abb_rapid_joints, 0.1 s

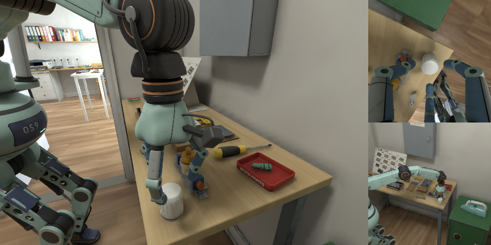R joints 28 65 40 4 67 134, 587 -328 82, 0 -1 -100, -96 -28 1, 66, tips 0 -41 147, 35 20 147, -35 20 147. Torso joints 241. Camera 622 -576 296, -2 92 -38, 100 1 -3
MoveAbsJ [27.8,64.5,40.3,4.2,66.9,134.4], vmax, fine, tool0;
g_MoveTo 65.9;
Set_thumb [0.0,-41.2,147.0];
Set_index [35.3,20.5,146.6];
Set_middle [-35.3,20.4,146.7];
Set_torso [241.5];

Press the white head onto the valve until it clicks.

MoveAbsJ [27.8,64.6,40.3,4.2,66.8,134.4], vmax, fine, tool0;
g_MoveTo 66.4;
Set_thumb [0.0,-41.3,147.0];
Set_index [35.5,20.7,146.7];
Set_middle [-35.6,20.6,146.7];
